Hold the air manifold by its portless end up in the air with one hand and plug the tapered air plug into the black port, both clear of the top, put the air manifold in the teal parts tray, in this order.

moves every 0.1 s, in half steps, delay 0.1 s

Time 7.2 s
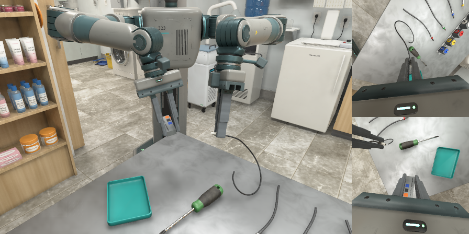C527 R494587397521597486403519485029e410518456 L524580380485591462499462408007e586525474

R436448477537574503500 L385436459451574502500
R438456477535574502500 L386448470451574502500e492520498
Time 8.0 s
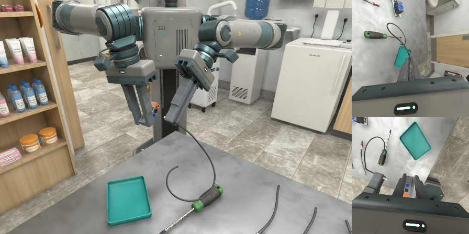C527 R477579391518598510423508564029e416514455 L493571380451569448449428453007e588531474

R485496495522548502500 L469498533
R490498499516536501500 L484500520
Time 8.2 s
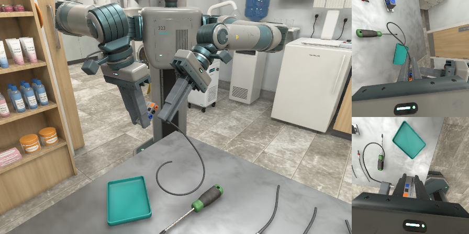C527 R476579390519597514432503574029e418515454 L491571383449568448447427456007e589532474

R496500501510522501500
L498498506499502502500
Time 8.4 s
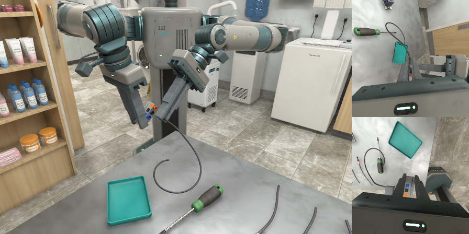C527 R476579390520597515436501577029e419515454 L490572383448568448447427457007e589533474

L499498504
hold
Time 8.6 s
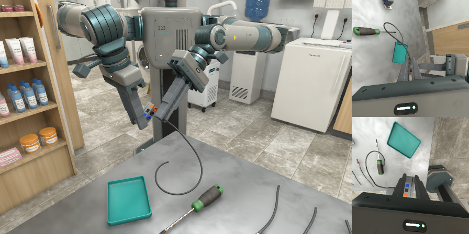C527 R476579390520597516438500578029e420516454 L490572383448568448447427457007e589533474

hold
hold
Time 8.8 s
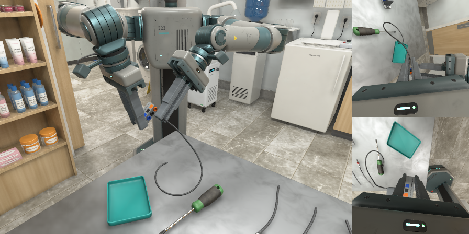C527 R476579390520597516438500578029e420516454 L490572383448568448447426457007e590533474

hold
hold
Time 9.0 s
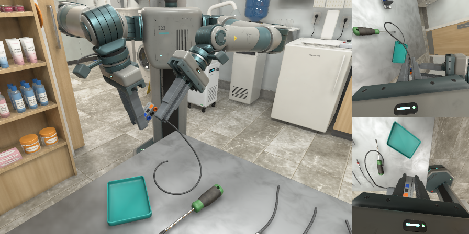C527 R476579390520597516438500578029e420516454 L490572383448568448447426457007e590533474

hold
hold
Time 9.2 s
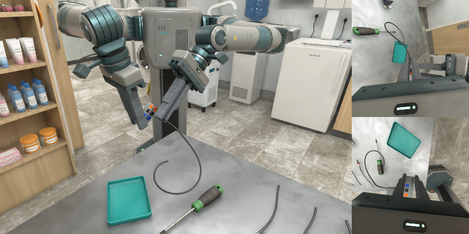C527 R476579390520597516438500578029e420516454 L490572383448568448447426457007e590533474

hold
hold
